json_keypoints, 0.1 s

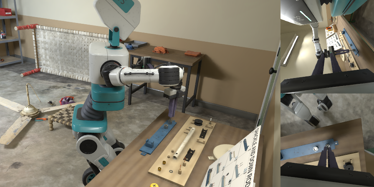R 395 -186 69, -1 1 -100, 86 51 -1, 6. L 318 38 245, 5 -100 0, 0 0 -100, 24. Base. Camera -31 -1369 701, 18 91 -38, 98 -17 6
{"right": {"points": [396.4, -186.8, 189.2, 383.9, -192.9, 69.3, 406.5, -179.4, 69.1]}, "left": {"points": [312.1, 157.5, 244.5, 318.2, 37.6, 222.6, 318.3, 37.7, 266.9]}, "base": [0.0, 0.0, 0.000]}

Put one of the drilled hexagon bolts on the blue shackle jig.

{"right": {"points": [396.3, -186.9, 184.8, 386.6, -191.3, 64.8, 404.0, -181.0, 64.7]}, "left": {"points": [312.1, 157.5, 244.4, 318.2, 37.6, 222.5, 318.2, 37.7, 266.9]}, "base": [-0.1, 0.0, 0.000]}
